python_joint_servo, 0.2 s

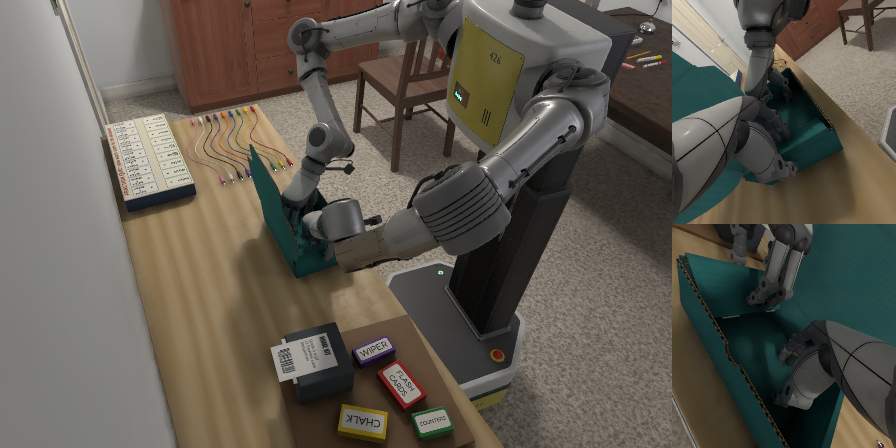R joints 55 51 -98 120 7 -54 80, 519 -96 19, 5 -4 -100, 84 54 2, 44, tips 14 20 134, 25 81 136, 7 81 135, -11 44 72. L joints 83 47 -124 104 -23 1 97, 507 49 59, 1 -4 -100, -15 99 -4, 40, tips 14 -23 134, 26 -78 135, 7 -81 135, -11 -44 71. Torso joints 757. Base. Camera 779 806 911, -27 -67 -69, -94 35 3
right.servo_j([0.962, 0.883, -1.719, 2.091, 0.123, -0.945, 1.403])
right.gripper.move(0.044)
right.move_thumb(0.014, 0.020, 0.134)
right.move_index(0.025, 0.081, 0.136)
right.move_middle(0.007, 0.081, 0.135)
right.move_ring(-0.011, 0.044, 0.072)
left.servo_j([1.456, 0.822, -2.157, 1.822, -0.399, 0.020, 1.700])
left.gripper.move(0.040)
left.move_thumb(0.014, -0.023, 0.134)
left.move_index(0.026, -0.078, 0.135)
left.move_middle(0.007, -0.081, 0.135)
left.move_ring(-0.011, -0.044, 0.071)
torso.move(0.757)
base.move(0.000, 0.000, 0.000)

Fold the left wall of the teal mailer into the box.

right.servo_j([0.944, 0.878, -1.717, 2.075, 0.102, -0.937, 1.410])
right.gripper.move(0.043)
right.move_thumb(0.014, 0.022, 0.135)
right.move_middle(0.007, 0.082, 0.135)
right.move_ring(-0.011, 0.044, 0.071)
left.servo_j([1.493, 0.796, -2.192, 1.801, -0.387, 0.050, 1.705])
left.gripper.move(0.033)
left.move_thumb(0.015, -0.031, 0.133)
left.move_index(0.026, -0.076, 0.135)
left.move_middle(0.007, -0.077, 0.134)
left.move_ring(-0.011, -0.044, 0.070)
